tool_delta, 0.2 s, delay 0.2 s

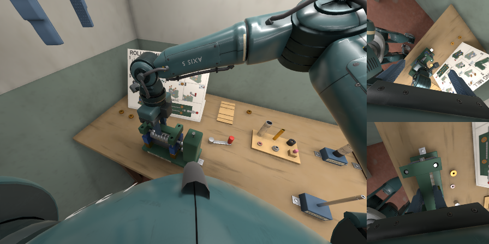R -79 337 273, 2 100 -3, 40 2 92, 26. L -195 46 266, 0 100 0, -11 0 99, 110. Base. Head 4 48. Camera 473, 0 74 67, 100 0 0

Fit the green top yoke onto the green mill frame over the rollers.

R500500521496503499489 B500500500 E500499
